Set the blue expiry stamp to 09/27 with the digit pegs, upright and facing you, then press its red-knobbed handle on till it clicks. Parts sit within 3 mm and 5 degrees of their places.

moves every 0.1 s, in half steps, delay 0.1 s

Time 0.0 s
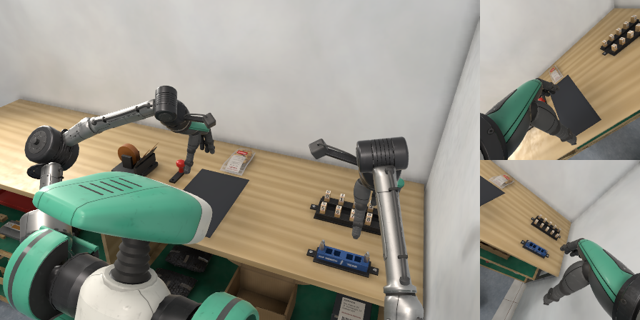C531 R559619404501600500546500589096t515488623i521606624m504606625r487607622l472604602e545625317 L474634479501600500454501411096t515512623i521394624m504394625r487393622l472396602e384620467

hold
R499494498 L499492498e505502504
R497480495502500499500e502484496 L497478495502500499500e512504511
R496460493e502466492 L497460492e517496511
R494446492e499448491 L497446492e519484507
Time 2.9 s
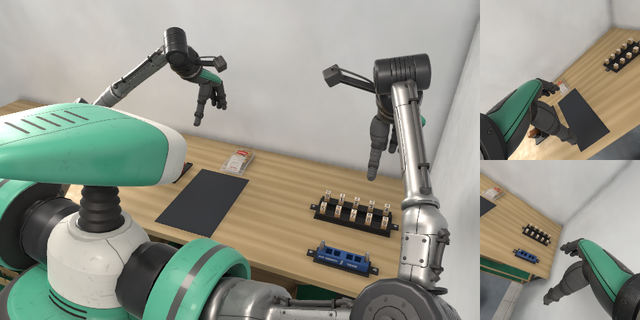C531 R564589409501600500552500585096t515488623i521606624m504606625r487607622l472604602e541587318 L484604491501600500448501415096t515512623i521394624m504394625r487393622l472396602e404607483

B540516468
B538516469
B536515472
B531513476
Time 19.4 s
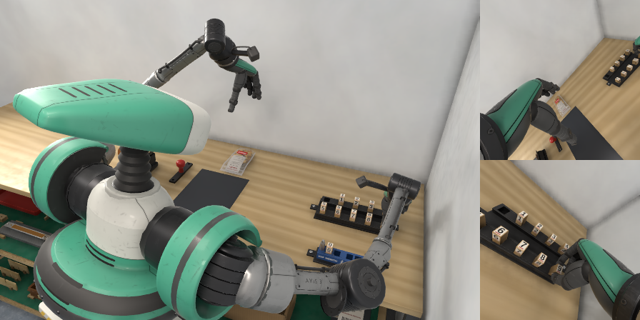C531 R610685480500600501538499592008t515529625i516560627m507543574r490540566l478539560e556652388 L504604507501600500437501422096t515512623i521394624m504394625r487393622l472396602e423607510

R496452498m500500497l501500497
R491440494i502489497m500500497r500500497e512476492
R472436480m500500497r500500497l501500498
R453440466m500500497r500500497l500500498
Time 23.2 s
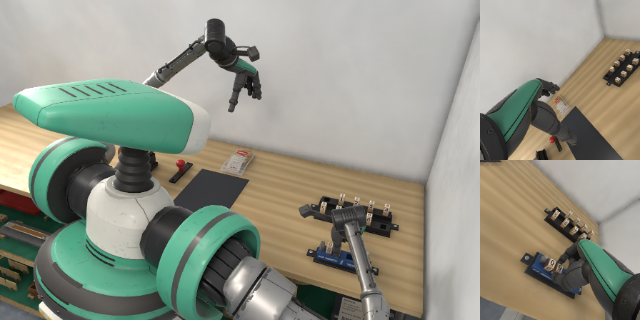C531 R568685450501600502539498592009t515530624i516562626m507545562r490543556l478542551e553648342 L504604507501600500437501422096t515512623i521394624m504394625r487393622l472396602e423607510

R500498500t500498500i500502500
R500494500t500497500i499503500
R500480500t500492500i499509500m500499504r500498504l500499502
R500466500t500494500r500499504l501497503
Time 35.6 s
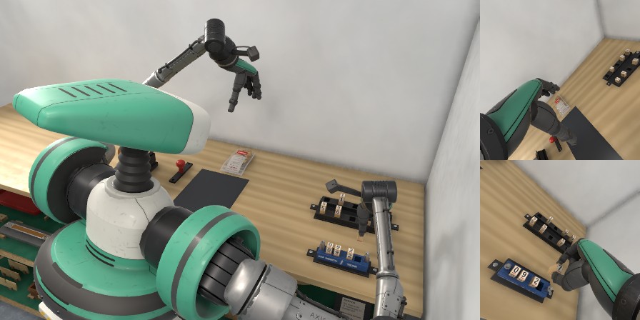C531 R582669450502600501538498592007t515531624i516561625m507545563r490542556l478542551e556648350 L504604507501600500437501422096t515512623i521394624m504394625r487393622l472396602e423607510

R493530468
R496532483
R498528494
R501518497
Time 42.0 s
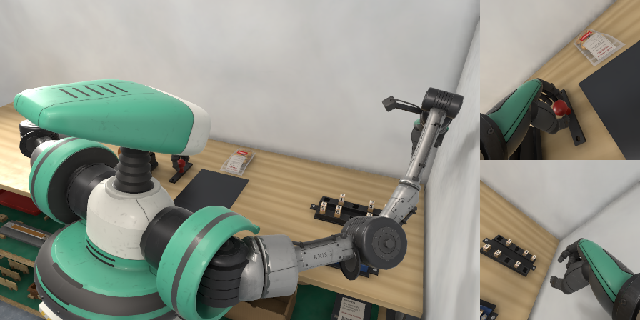C531 R611624468502600502539498592020t515523624i516572625m506544574r490540566l478539560e561625391 L449689559502600505461505408039t516478624i521425625m504423625r488422622l473419609e360630499

Lt500501500i500501500m500502500
Li500499500m500501500
Li500498500
Li500499500
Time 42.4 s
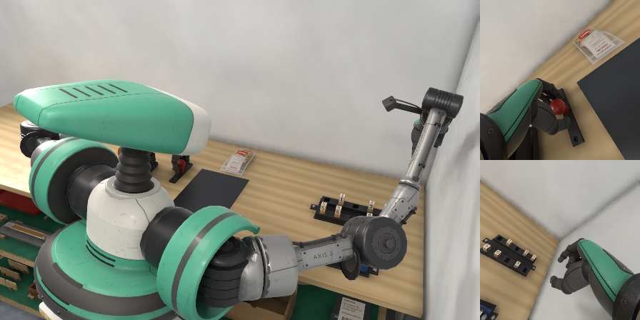C531 R611624468502600502539498592020t515523624i516572625m506544574r490540566l478539560e561625391 L449690559502600505461506408040t515480624i521425625m504424625r488424622l473422609e360630499

hold
L499500498t500496500i500505500m500505500r500505500l500505500
L499502498
Li500505500m500505500r500505500
Lt500497500i500505500m500505500r500505500l500505500
Lt500497500i500505500m500505500r500505500l500505500
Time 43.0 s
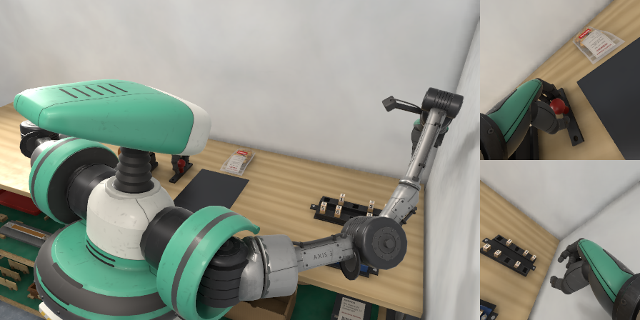C531 R611624468502600502539498592020t515523624i516572625m506544574r490540566l478539560e561625391 L449690559502600505461506408033t515477624i521430625m504430625r488429622l473427609e360630499

Lt500497500i500505500m500505500r500505500l500505500
Lt500497500i500505500m500505500r500505500l500505500
L500500500t500497500i500505500m500505500r500505500l500505500
Lt499497500i500505500m500505500r500505500l500505500
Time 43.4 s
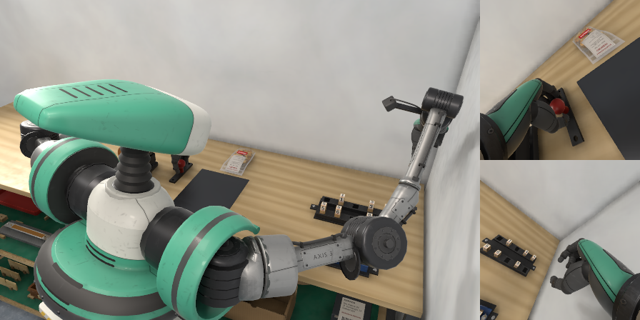C531 R611624468502600502539498592020t515523624i516572625m506544574r490540566l478539560e561625391 L449690559502600505461506408023t516474624i521436625m504436625r488436622l472433609e360630499

Lt499496500i500505500m500505500r500505500l500505500
Lt500496500i500505500m500505500r500505500l500505500
L499500498t500496500i500505500m500505500r500505500l500505500
Lt500501500i500501500m500505500r500505500l500506500
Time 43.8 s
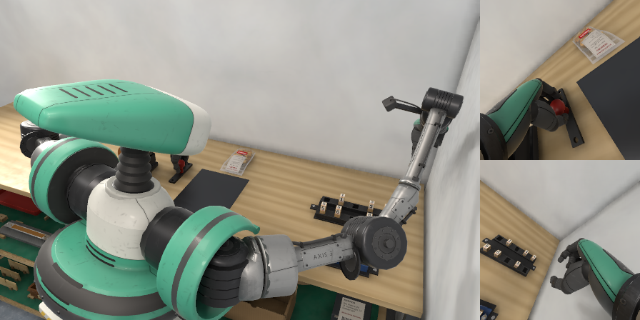C531 R611624468502600502539498592020t515523624i516572625m506544574r490540566l478539560e561625391 L449690559502600505461506408014t515470624i521441626m504442625r488442622l472440609e360630499

Lm500505500r500505500l500506500
Lm500505500r500505500
L500500500t501495499i500504499m500500499r500504500l500503500
L500492500t501489498i500506498
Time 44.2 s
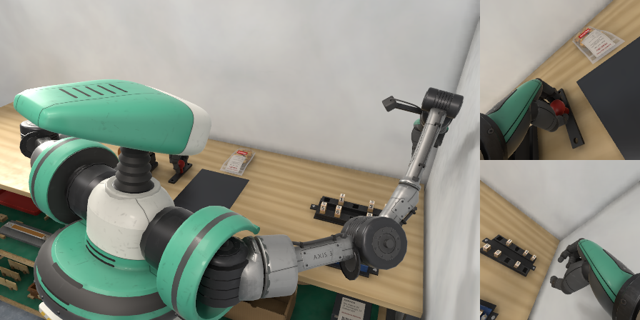C531 R611624468502600502539498592020t515523624i516572625m506544574r490540566l478539560e561625391 L449691559502600505461506408013t515472624i521442626m504447626r488448622l472446609e360630499

L500478500t501492499i500505499
L500456500499498498500t500493499
L500438500i499506498m500502499
L509426492500502500500
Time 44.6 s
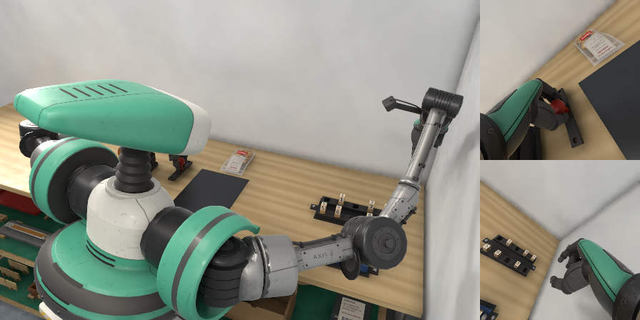C531 R611624468502600502539498592020t515523624i516572625m506544574r490540566l478539560e561625391 L449687559503600505461506408011t515470624i521442626m504445625r488450622l472447609e360629499

L524418479500510500500t501493498e506482506
L547430459498516501500
L568456440500522500500
L584486427500526500500
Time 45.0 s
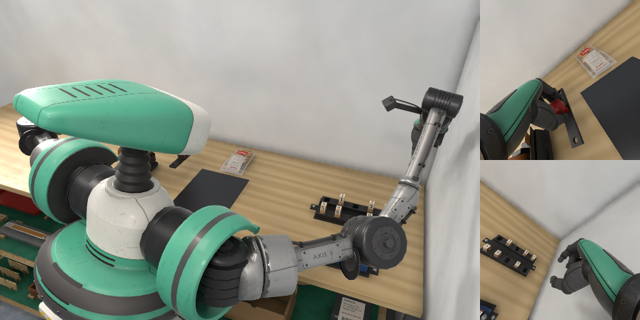C531 R611623468502600502539498592020t515523624i516572625m506544574r490540566l478539560e561625391 L455670554503600504455505411010t515470624i521442626m504446624r488450622l472447609e362627501

L589498424500528500500
L589500424500530500500m500501500
L588502422500532500500
L588502422500532500500e554510527
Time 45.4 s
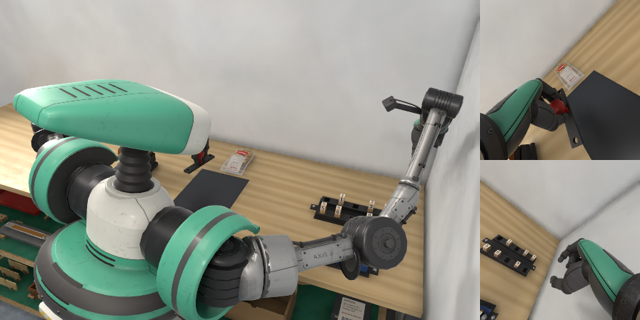C531 R611624468502600502539498592020t515523624i516572625m506544574r490540566l478539560e561625391 L473670538504600504438506422010t515470624i521442626m504446625r488450622l472447609e372630506

L586502423500534500500
L587502425500536500500
L588504422499538498500
L588502422499538498500
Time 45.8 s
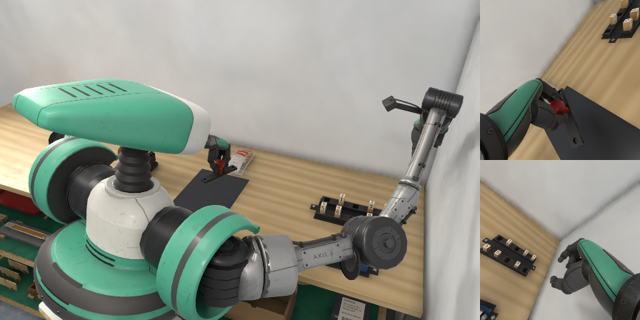C531 R611624468502600502539498592020t515523624i516572625m506544574r490540566l478539560e561625391 L490671523504600504421505439010t515470624i521442626m504446625r488450622l472447609e385632511

L587502425501538497500e575508515
L587500425502538499500e578504513
L587502425502538499500t501492498i500506498e582506508
L588500422499538498500t501491498i500507498e585508501
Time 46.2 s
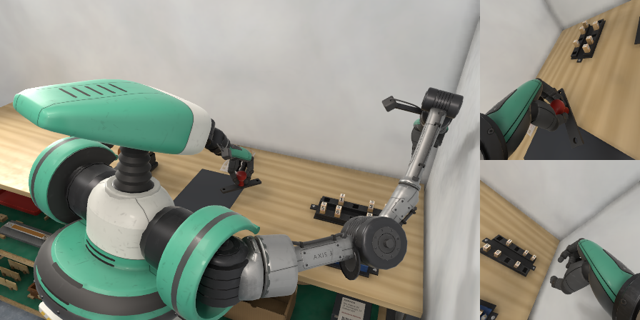C531 R611624468502600502539498592020t515523624i516572625m506544574r490540566l478539560e561625391 L505671509505600503409506459010t515470624i521442626m504446625r488450622l472447609e397634513

L588502422499538498500t501490498e587508497
L588502422501538497500e588506492
L587504425502536499500i499508498
L587500425501536497500i499508497
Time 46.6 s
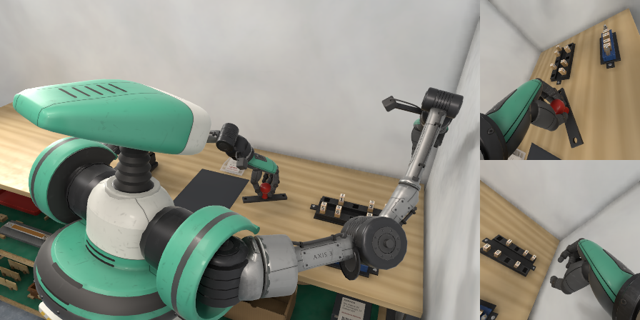C531 R611624468502600502539498592020t515523624i516572625m506544574r490540566l478539560e561625391 L523672493506600501401506484010t515469624i522442626m504446625r488450622l472447609e415635513

L587500425501536497500
L589500424501534497500
L589500424500532500500e595496458
L587500425500530500500e592492451
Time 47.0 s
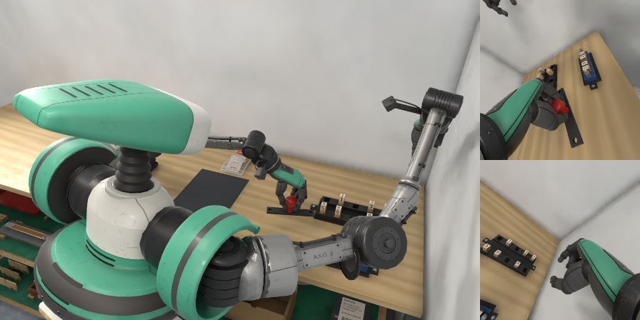C531 R611624468502600502539498592020t515523624i516572625m506544574r490540566l478539560e561625391 L541672477507600500401507509010t514469624i521442626m504446625r488450622l472447609e433636507

L585500426501528497500e588494444
L581500431501524497500e581498438
R499500498 L575502436501522497500e574494438
L564500445501518497500e565482442
